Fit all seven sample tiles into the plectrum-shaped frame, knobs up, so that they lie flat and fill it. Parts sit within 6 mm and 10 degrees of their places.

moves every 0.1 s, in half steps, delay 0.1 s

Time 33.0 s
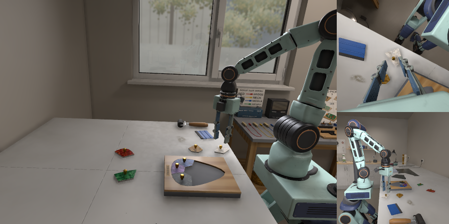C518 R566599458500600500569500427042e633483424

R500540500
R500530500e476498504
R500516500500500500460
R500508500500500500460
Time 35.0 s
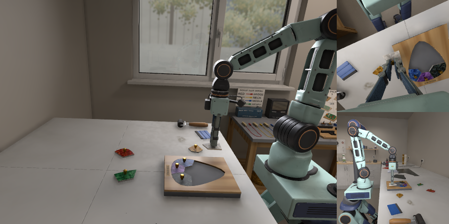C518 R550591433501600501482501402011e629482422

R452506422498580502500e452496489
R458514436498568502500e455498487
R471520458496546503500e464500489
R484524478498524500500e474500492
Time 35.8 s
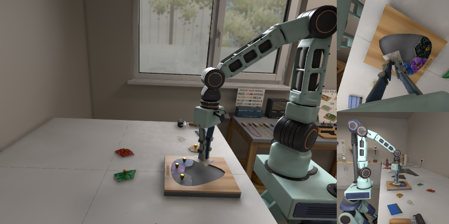C518 R539597416500600500427500431011e614481418

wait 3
R500506498
R500514498500502500500
R500520498
R500522498
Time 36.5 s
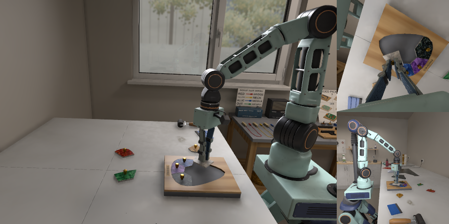C518 R539598415500600500427500432011e613481418

R500518500
R500512502
R501508504
R501506504
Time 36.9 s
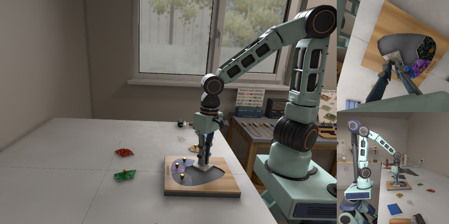C518 R539602415500600500427500432011e611481416

R500504502
R500506502
hold
R500508502
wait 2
R500504502
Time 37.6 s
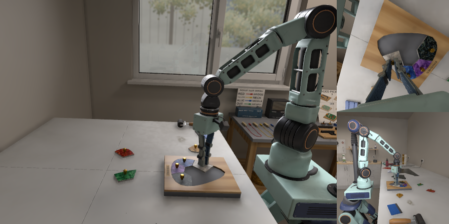C518 R539603416500600500427500432011e610481416

R500500502
R500492502
R500484502
R500484502
R500492500
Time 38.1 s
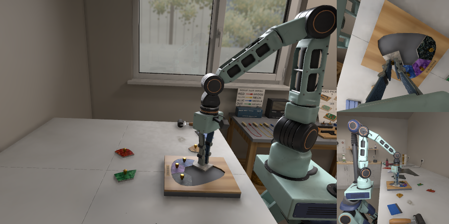C518 R539601416500600500427500432011e612481417

hold
R500498500
hold
hold
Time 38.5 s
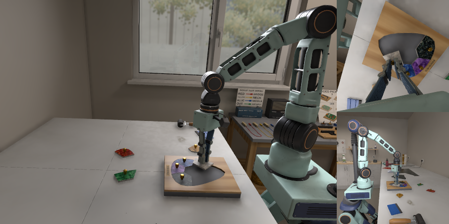C518 R539600416500600500427500432011e612481417

hold
R500502498
R499504496
R501506496
R501508496
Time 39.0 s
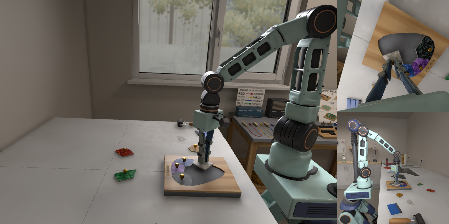C518 R539600415500600500427500432011e612481417

R500510498
R500510500
R501506504
R501504504
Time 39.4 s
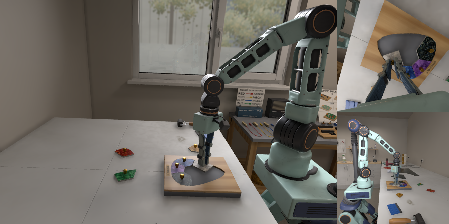C518 R539602415500600500427500432011e611481416

R498504502
R498506502
hold
hold
hold
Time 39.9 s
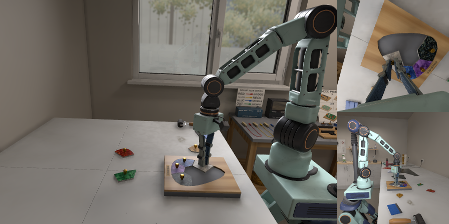C518 R539603415500600500427500432011e610481416

R498504502500500500519
R498502502
hold
R502498500
R502492500
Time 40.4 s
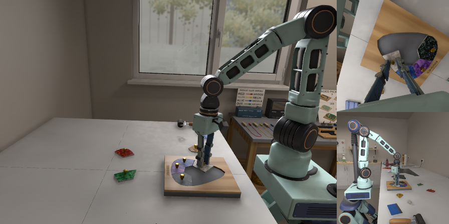C518 R539603416500600500427500432030e610481416

R498482500
R492464501500496502500
R481452507500490500512
R452458516500474500500
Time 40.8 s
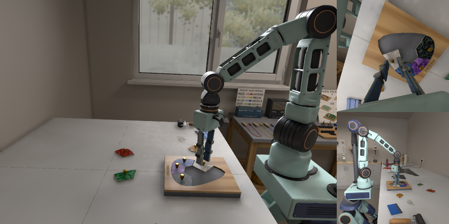C518 R539599416500600500428500431030e613481418

R423474526500458500500
R398490534500444500500
R383498540500436500500
R379502543502432500500
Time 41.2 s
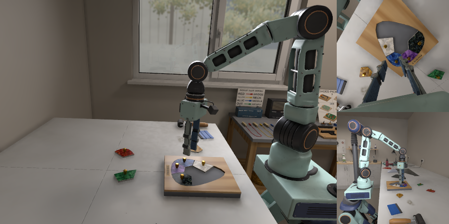C518 R523592421500600500450500413042e601483412

R383502540500434502500
R381502541501434504500
R381502541501434504500
R379504541501432504500
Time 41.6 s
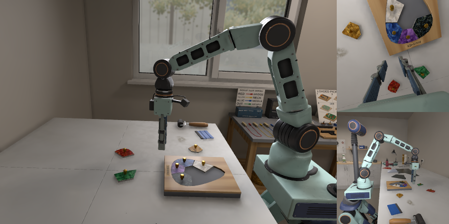C518 R497592430501600500499500400042e575492408

R381508543501432504500
R387510540501436504500
R400510536500444502500
R429508525500462502500
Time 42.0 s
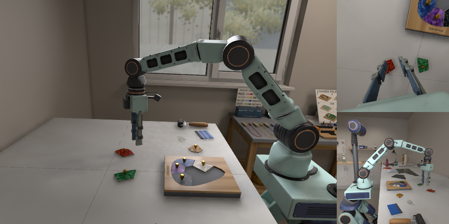C518 R471594439501600500548499412042e553507415

R458506515501476504500
R481500507
hold
hold
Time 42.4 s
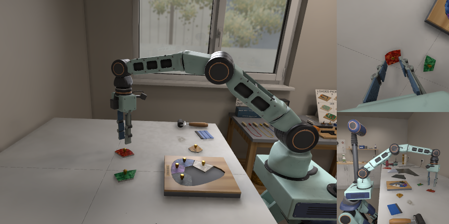C518 R460595443501600500565500424042e544518420

hold
hold
hold
R500504498
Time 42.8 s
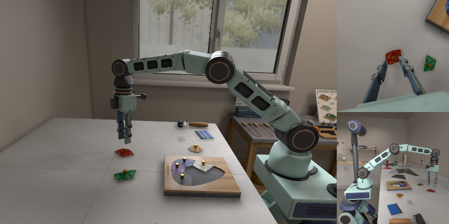C518 R460595443500600500565500424042e545518420

R499510496
R499524496
R499538496
R500544498
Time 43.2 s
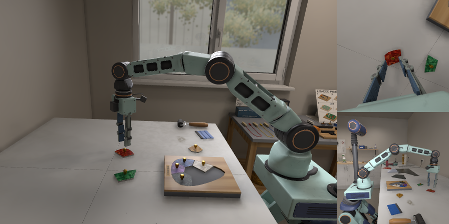C518 R460599442500600500565500424042e544518420

R500542498
R500528500
R500516500500500500460
R502508500500500500460
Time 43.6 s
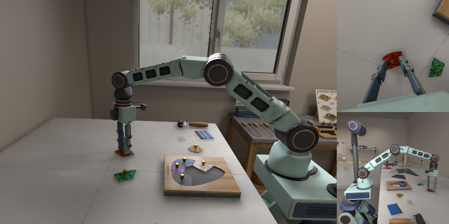C518 R460606442500600500565500424042e543519420

R502506500500500500460
R500502500500500500463
hold
hold
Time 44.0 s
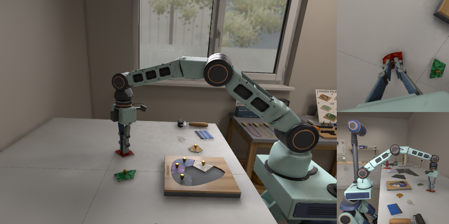C518 R460607442500600500565500424012e543519419

hold
hold
hold
R500492500
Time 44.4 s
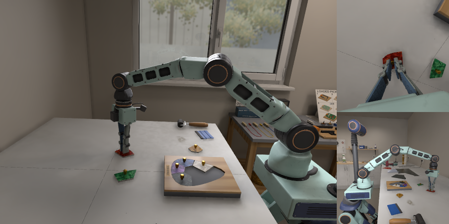C518 R460607442500600500565500424011e543520420

R500482500
R504462499
R512444496500504500500e515478490
R534438485500518500500
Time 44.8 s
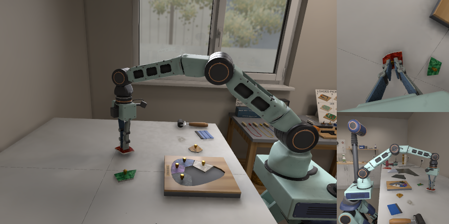C518 R460601442500600500564500423010e544518420

R558444471500532500500
R585464463500544498500
R604484456500552498500
R616496450500558498500
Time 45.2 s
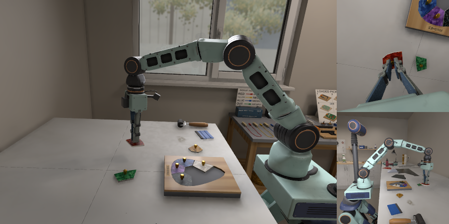C518 R475592435499600500541500409010e556505413

R618496449499560496500
R616500450499560496500
R616500450499560496500
R618498449499560496500
